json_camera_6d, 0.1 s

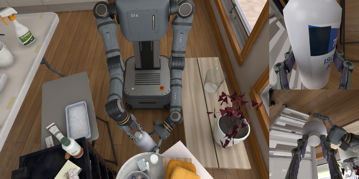R 14 222 909, 43 63 65, 56 -75 36, 33. L 60 311 992, -72 69 -3, -47 -46 75, 80. Camera 1107, -9 -58 -81
{"right": {"position": [0.014, 0.222, 0.909], "rotation": [-0.710, -0.210, 0.672, 0.559, -0.748, 0.357], "gripper": 0.033}, "left": {"position": [0.060, 0.311, 0.992], "rotation": [-0.506, -0.560, -0.656, -0.469, -0.460, 0.754], "gripper": 0.080}}

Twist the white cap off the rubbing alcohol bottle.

{"right": {"position": [0.014, 0.221, 0.909], "rotation": [-0.901, 0.266, 0.343, 0.043, -0.731, 0.681], "gripper": 0.020}, "left": {"position": [0.060, 0.310, 0.991], "rotation": [-0.504, -0.563, -0.655, -0.468, -0.459, 0.755], "gripper": 0.067}}
